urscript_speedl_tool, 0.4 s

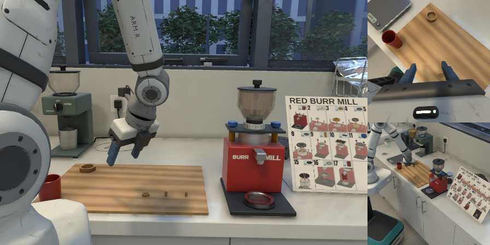R -152 235 659, -39 85 36, 66 -1 75, 66. Base. Camera 1158, 0 21 98, 100 -2 0

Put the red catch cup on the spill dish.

speedl(in_tool([0.123, -0.139, 0.071, 0.36, -0.04, -0.59]), a=5)
rq_move(102)
set_base([0.000, 0.000, 0.000])
